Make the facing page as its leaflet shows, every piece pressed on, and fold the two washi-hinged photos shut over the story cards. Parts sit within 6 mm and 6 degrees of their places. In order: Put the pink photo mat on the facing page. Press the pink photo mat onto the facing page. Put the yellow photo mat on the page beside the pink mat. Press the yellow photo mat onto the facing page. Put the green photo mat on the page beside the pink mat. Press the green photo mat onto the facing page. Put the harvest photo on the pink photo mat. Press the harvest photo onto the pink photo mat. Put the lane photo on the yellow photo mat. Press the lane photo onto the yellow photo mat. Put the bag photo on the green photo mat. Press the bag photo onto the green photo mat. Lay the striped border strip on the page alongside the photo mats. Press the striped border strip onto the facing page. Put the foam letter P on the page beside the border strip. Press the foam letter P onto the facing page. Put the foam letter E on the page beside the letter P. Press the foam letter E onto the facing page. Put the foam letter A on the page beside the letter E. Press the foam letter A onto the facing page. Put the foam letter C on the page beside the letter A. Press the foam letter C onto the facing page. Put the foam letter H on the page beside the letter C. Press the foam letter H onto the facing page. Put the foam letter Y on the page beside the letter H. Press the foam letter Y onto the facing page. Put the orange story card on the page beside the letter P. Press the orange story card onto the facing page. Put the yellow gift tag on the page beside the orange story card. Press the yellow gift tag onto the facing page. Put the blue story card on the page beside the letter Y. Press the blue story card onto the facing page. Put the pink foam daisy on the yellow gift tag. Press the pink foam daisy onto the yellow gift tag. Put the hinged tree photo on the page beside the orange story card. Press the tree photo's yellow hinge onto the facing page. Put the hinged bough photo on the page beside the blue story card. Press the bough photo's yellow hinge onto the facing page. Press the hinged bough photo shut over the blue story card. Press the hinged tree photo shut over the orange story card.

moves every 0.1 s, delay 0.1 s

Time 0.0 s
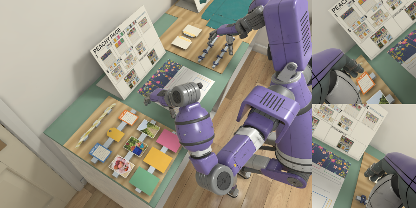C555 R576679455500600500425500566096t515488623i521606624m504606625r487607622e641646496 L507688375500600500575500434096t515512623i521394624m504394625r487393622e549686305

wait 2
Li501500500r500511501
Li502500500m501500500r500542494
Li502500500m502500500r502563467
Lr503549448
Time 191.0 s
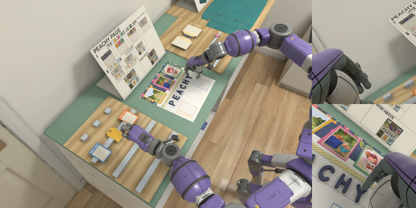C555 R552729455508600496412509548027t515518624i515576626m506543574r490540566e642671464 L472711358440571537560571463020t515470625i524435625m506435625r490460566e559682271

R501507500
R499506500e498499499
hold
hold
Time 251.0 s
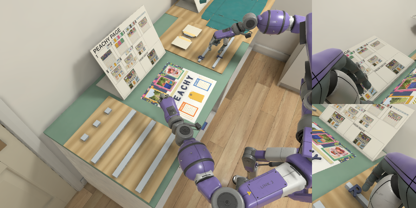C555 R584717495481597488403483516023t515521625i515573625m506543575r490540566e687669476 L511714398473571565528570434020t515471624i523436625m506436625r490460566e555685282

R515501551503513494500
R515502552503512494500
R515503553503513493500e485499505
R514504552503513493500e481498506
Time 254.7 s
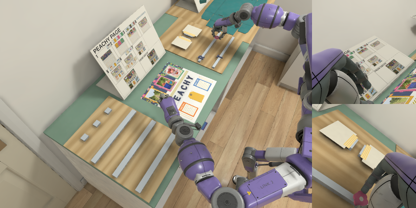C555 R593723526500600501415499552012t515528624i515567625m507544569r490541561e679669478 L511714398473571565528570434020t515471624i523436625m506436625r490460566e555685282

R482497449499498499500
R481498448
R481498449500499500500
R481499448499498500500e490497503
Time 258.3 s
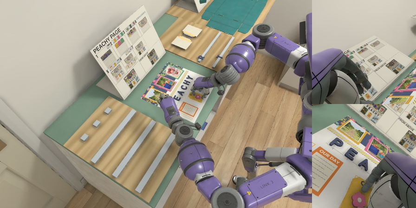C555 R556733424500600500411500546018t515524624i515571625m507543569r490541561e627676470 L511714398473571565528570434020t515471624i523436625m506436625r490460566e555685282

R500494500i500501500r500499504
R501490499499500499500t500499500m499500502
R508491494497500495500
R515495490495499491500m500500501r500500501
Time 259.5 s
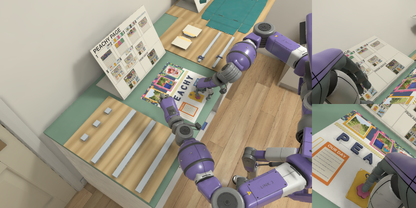C555 R560731421509600495412510546020t515522624i515571625m506543574r490540566e627674470 L511714398473571565528570434020t515471624i523436625m506436625r490460566e555684282

R500502500
R501496500
R501488500
R500476500
R500470500
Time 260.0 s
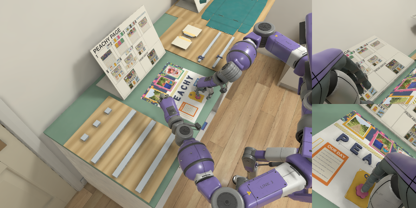C555 R561729421509599495412510546021t515522624i515572626m507543574r490540566e627673470 L511714398473571565528570434020t515471624i523436625m506436625r490460566e555685282

R500479500
hold
hold
hold
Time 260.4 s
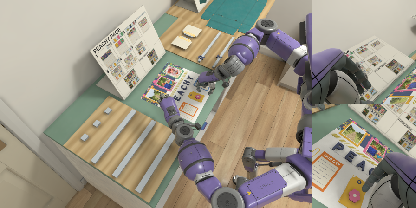C555 R561721421509599495412510546021t515522624i515572626m507543574r490540566e627670470 L511714398473571565528570434020t515471624i523436625m506436625r490460566e555685282

Rt500499500i501501500m500500501
Rt500492501i501510501m499501511
Rt500480502i501521501m498512533
Rt500472500i504527499m498539546
Rt500475497i504520497m499558536
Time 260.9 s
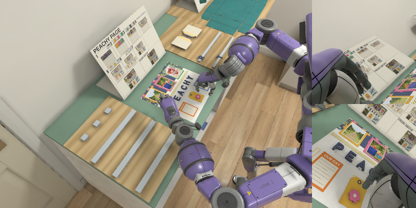C555 R560721421509599495412511546036t515513626i516584627m506544589r490540566e627670470 L511714398473571565528570434020t515471624i523436625m506436625r490460566e555685282

Rt500485497i507512497m502543516
Rm502525502
Rm501511500
hold
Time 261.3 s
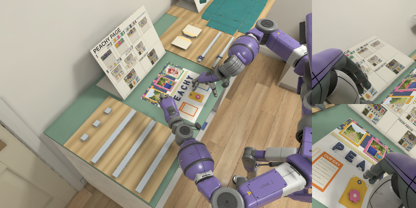C555 R560721421509599495412511545096t515489623i521601626m506598626r490540566e627670470 L511714398473571565528570434020t515471624i523436625m506436625r490460566e555685282

hold
R503494509501500502500t500505502i501497500m500493500 L499493508501499500500
R507489520502499504500t500511502i501492500m500488500e521492510 L499487519501498500500
R511487532502499505500t500511501i500493499m500489500 L499489533501498499500
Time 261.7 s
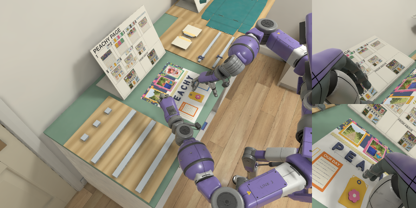C555 R561721421509599495412510545096t515488623i523601626m506606626r490540566e628669471 L511714399473571565528570434020t515471624i523436625m506436625r490460566e555684283

R514488539503499506500t500511500i500495498m500489499 L498495544501498499500
R515489543503499507500i500493499m500489500 L497502549501497498500
R515490543503499507500i500489500m500488500 L497506549501497499500
R515491542503499507500t500503498i500488500m500488500 L497509547501497499500e496508549
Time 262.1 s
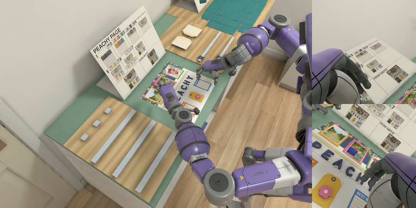C555 R565715435501600499410501544074t515502627i524591625m506591625r490540566e645668478 L510710414472570565531571437020t515471624i523436625m506436625r490460566e550683298

R516491543503499507500t500509500i500488500m500488500 L497511547501497499500
R516492543503499507500t500512500i500488500m500488500 L497513547501497499500
R515493544504499507500t500512500i500488500m500488500 L497515546501497499500
R515493544504499507500t500510500i500495500m500495500 L498516538501497499500
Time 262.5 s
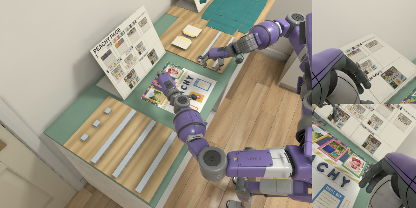C555 R571711454491600503410490543051t515509625i524576625m506575625r490540566e666668480 L508714434471570565535571439020t515471624i523436625m506436625r490460566e550687319

R515493544503499507500t500510500i500494500m500495500 L498515528501497499500
R516493544503499507500t500511500 L499510514
R516493543503499507500t500502499m500497499r500500499 L500504504
R515494542503499507500t500502499i500497499m500497499r500500498
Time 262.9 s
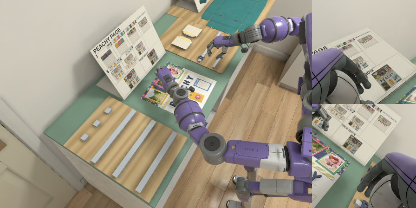C555 R577708473480598508411479540028t515523625i524566626m506566626r490540566e684668477 L507720448470570565539571441020t515471624i523436625m506436625r490460566e554693333

R515494543503499507500t500503500i500500499m501500500r500501500
R515494545503499507500t500504500i500498500m500499500r500501500
R515495544503499507500t500504500i500499500r500500498
R515495543504499507500t500501500i500501500m500501500r500499501e514502493 Le500500500
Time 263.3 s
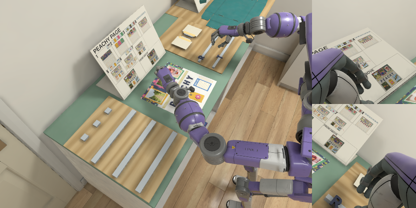C555 R584705493469594512413467537020t515528624i524563625m506564625r490541565e695667474 L507720448469570565538571441020t515471624i523436625m506436625r490460566e554693333

R516496543504500507500i500502500
R516496545503500508500r500500502
R515498542503499507500
R513499537503499506500
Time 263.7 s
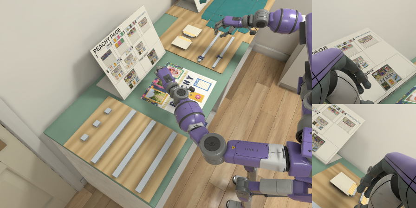C555 R590704512460590516417457535020t515529624i524564625m506564625r490540566e699667472 L507720448469570565538571441020t515471624i523436625m506436625r490460566e554693333

R510502528502499504500
R505501516502500502500
R502501506501500501500
R500500500
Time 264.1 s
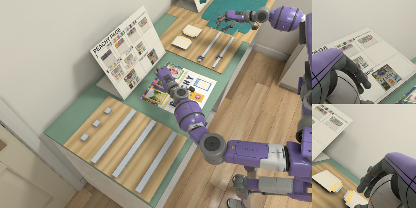C555 R594703524454587518419450532020t515529624i524564625m506565625r490540566e699668472 L507720449469570565538571441020t515471624i523436625m506436625r490460566e554693333

hold
B500500499
B503496490
B508488473
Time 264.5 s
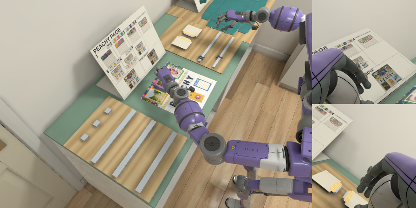C555 R594703524453586518420450532020t515529624i524564625m506565625r490540566e699668472 L507720449469570565538571441020t515471624i523436625m506436625r490460566e554693333

B513479455
B516473443
B517471437
L500500500 B516472439
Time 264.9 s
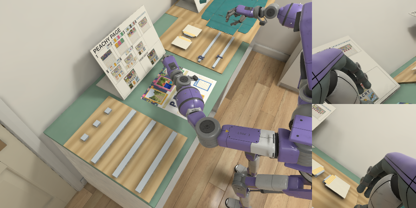C555 R613703540456587524424450541020t515529624i524564625m506565625r490540566e712668475 L519720475477570568531571437020t515471624i523436625m506436625r490460566e552693354

B514476447
B511482461
B506491479
hold
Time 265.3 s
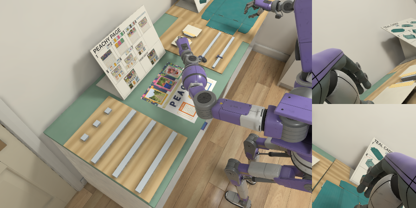C555 R643704558460587530431450553020t515529624i524564625m506565625r490540566e730668478 L539721508488570570521571433020t515471624i523436625m506436625r490460566e553693384

hold
hold
hold
hold
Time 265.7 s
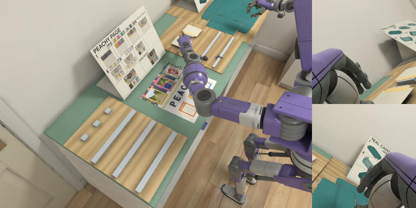C555 R644703558460586531432450553020t515529624i524564625m506565625r490540566e731668478 L540720509489570571521571433020t515471624i523436625m506436625r490460566e553693385

hold
hold
L499508502502500495500
L498516503503501491500
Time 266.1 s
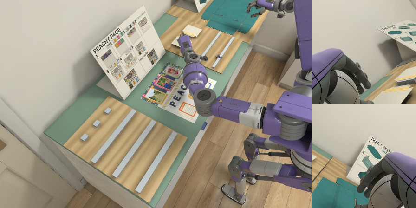C555 R644703558460587530432450553020t515529624i524564625m506565625r490540566e731668478 L540720509489570571521571433020t515471624i523436625m506436625r490460566e553693385

L499520503
L500516502501500498500
L502511502
L502507502
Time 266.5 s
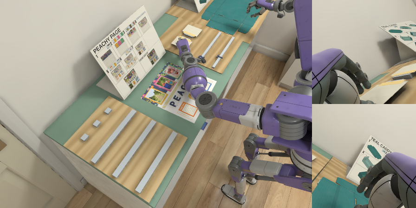C555 R644703558460587530432450553020t515529624i524564625m506565625r490540566e731668478 L540727511495569573526571435020t515471624i523436625m506436625r490460566e558701387

L502503503
L502501503
L502500504
L502499504
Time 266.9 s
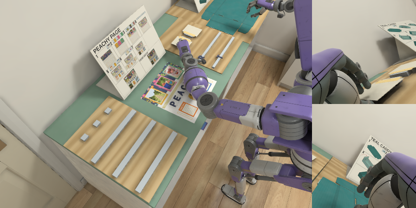C555 R644703558460587530432450553020t515529624i524564625m506565625r490540566e731668478 L541729512495568573526571435020t515471624i523436625m506436625r490460566e560703388

L503498505
L504497505
L504495505500502504500
L503494504499505508500
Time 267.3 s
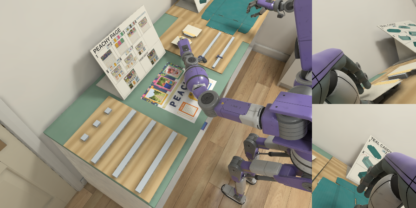C555 R644703558460587530432450553020t515529624i524564625m506565625r490540566e731668478 L542728514495569573526571435020t515471624i523436625m506436625r490460566e561703390

L503493503499506510500
L504493503500506511500t500498500i500502500m500502500
L504494503500506511500t500496499i500501500m500502499
L504494503499506510500t500498500i500501500m500501500
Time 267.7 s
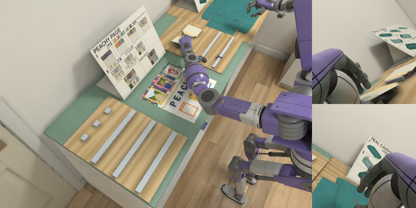C555 R644703558460587530432450553020t515529624i524564625m506565625r490540566e731668478 L543726515491568573511573433019t515471624i523436625m506436625r490460566e561701391

L504492503499506510500t500497500i500501500m500501500
L505493503500506510500t500497500m500502500r500500498
L505495502500506510500t500498500i500504500m500503500r500500501
L505495502500506510500t500497499i500502499m500502499r500500499
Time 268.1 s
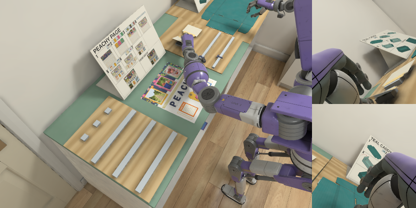C555 R644703558460587530432450553020t515529624i524564625m506565625r490540566e731668478 L545723516487567573494573432014t515467624i523437625m506438625r490460565e561699393

L504494502500506510500t499500500i500501500m500501500r500500501
R498500501 L503495502499506511500t500498500i500501500
R488500505500499500500 L503496502499506511500t500498499m500501500r500500498
R476501509499499501500 L503497502499506510500t500498500i500503500m500503500r500500501
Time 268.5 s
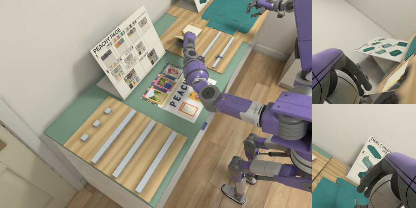C555 R644703558460587530432450553020t515529624i524564625m506565625r490540566e731668478 L547720517483565574477570433010t515465624i523440625m506440625r490460566e561697394

R461502505499498501500 L503497503500506510500t500499500i500501500m500501500r500500501
R453502497499497501500 L502497502500505510500t500498500r500500499
R450502487500497502500 L503497502500504506500t500498500i500504500m500504500r500500501
R452503480500497502500 Lt500497500r500500501
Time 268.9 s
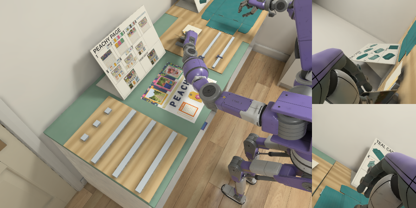C555 R629704559458586528431450552020t515529624i524564625m506565625r490540566e722668485 L548719518480563575461565435006t515463624i523442625m506442625r490460566e561696395

R454503474499497502500 L501498501i500504500m500504500r500500501
R456503471 Lt499497500i500505500m500504500
R458503467499498501500 L500497500m500504500
R460503465499497502500 L500495500t500499500i500500499m500500499
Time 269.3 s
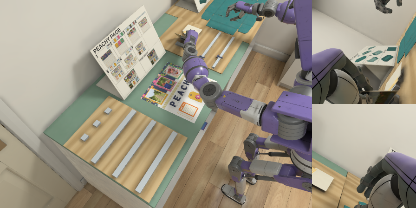C555 R610705549455586525430449550020t515529624i524564625m506565625r490540566e714670490 L548718519480563575459565436000t515460624i524446626m506446625r490460566e562695396

R461504464499497502500e482505508 L500492500t501497499i499500499m500500499r500500498
R462504464499497502500e480505508 L500490498r500500497
R462503462499497502500e478507508 L499487488t500496499i500502500m500503500r500500497
R464505461499497501500e478510507 L497487475m500503499r500500497
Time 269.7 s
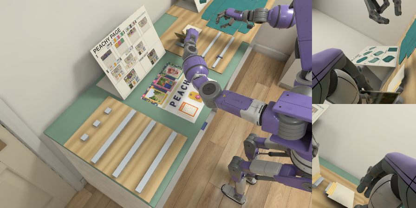C555 R593706534452585522429447547020t515529624i524564625m506565625r490540566e706672493 L548715519480563575459565436000t515460624i523446625m506447625r490460564e560693395

R465504460499497501500e475510507 L496491461500499500500i500503499r500499498
R466504459499497501500e474511506 L497492451r500499498
R467504459499497502500e472511505 L497495446
R467504458499497502500 L496496445
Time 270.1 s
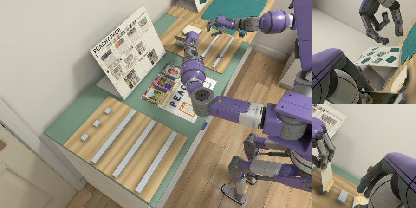C555 R578708517450584519428447545020t515529624i524564625m506565625r490540566e695676496 L547711504479562575460564435000t515460624i524447625m506448625r490459561e547687379

R468504458499497501500 L496498446499500500500
R469505458499497501500 L496497446
R470505457499497502500e465513499 L496497446500500500500
R471505456499497502500e466512498 L496498446
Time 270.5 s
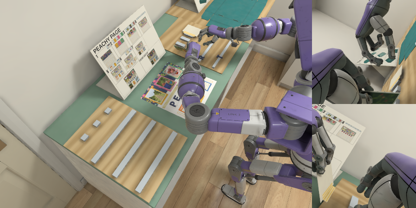C555 R564710499447583516427446543020t515529624i524564625m506565625r490540566e682682497 L546709480478563575460564435000t515460624i524447625m506448625r490459561e539682356

R472504455499497502500e463512495 L496499445500500500500
R474505457499498501500e465512494 L496499449t501495499
R484503473e477508495 L497499469
L499500490
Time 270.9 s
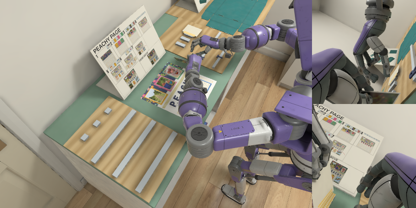C555 R552712480444582512427445541020t515529624i524564625m506565625r490540566e666687495 L544709457478563575461565434000t515460624i524447625m506448625r490459561e540682333

R500500501
hold
R500500500500499500500
hold
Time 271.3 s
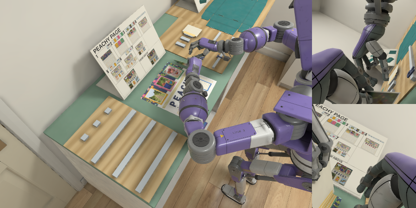C555 R551712478444582512427445541020t515529624i524564625m506565625r490540566e664688495 L544709455478563575460564435000t516459624i524447625m506447625r490459561e541682330

L499500500
L498501499
hold
hold
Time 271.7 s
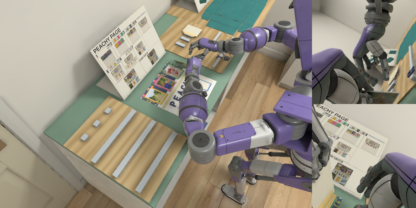C555 R551712478444582512427445540020t515529624i524564625m506565625r490540566e665688495 L544709455478563575460564435000t516459624i524447625m506447625r490459561e541683330

L500499500
hold
R494501490 L499500488
R484503471499499501500 L497500467500499500500
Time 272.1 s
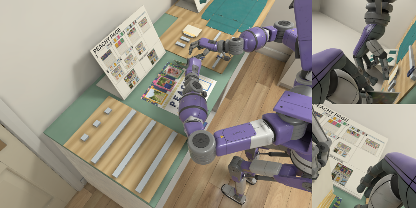C555 R551712478444582512427445540020t515529624i524564625m506565625r490540566e665688495 L544709454478563575460564435000t516459624i524447625m506447625r490459561e541683330

R477505457499497502500e467513488 L496500451
R476505453499497502500e464512485 L496500445
R479505456499498501500e466511484 L497501449
R484504462500498501500e472510484 L497501458500500500500
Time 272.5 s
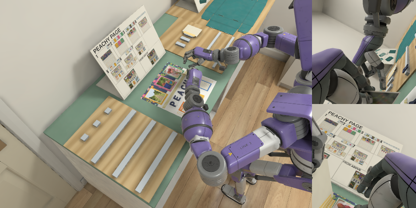C555 R542714460442581508427444539020t515529624i524564625m506565625r490540566e652693490 L542709434477563575461564434000t516459624i524447625m506447625r490459561e548685312

R486504467500498501500e476509485 L497501464
R489504472499498501500e480507487 L498501469
R492503478 L499501476500500500500
R495502482500499501500 L498501482
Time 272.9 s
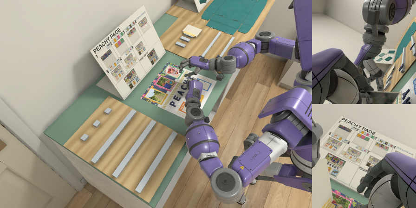C555 R536716446441581506426443537020t515529624i524564625m506565625r490540566e642696484 L541709419477563575461564434000t516459624i524447625m506447625r490459561e557685298

R495502484500499501500 L498501483
R495503485 L499501483e510493488
R495502485499499500500 L499501484
R496502484 L499501483
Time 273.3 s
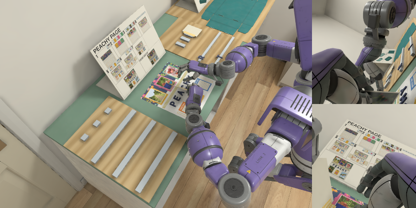C555 R535717440440580506427443537020t515529624i524564625m506565625r490540566e637699480 L541709412477563575461564434000t516459624i524447625m506447625r490459561e561681292

R496502482500499501500 L499501482
R496503480500499501500e490503491 L499501480
R497503479 L498501478500499500500
R497503479500499501500 L498501477
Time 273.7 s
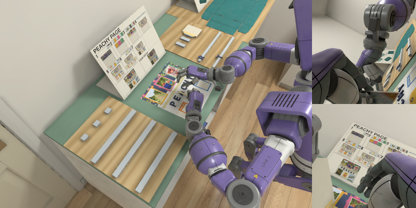C555 R533718432440580504426442536020t515529624i524564625m506565625r490540566e633700476 L540710404477563575461564434000t516459624i524447625m506447625r490459561e567680287

R498504476499498501500 L498502475
R502506466499497501500 L497504464
R507507457e486511479 L496506455
R513508459499498501500e490510482 L497508458500499500500
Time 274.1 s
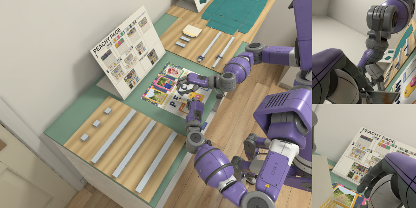C555 R533720419439579501426442534020t515529624i524564625m506565625r490540566e629703470 L539711390476563574462564434000t516459624i524447625m506447625r490459561e578685280

R514505472 L498507472
R509504487 L499505488
R503502496500499500500 L499502496
hold
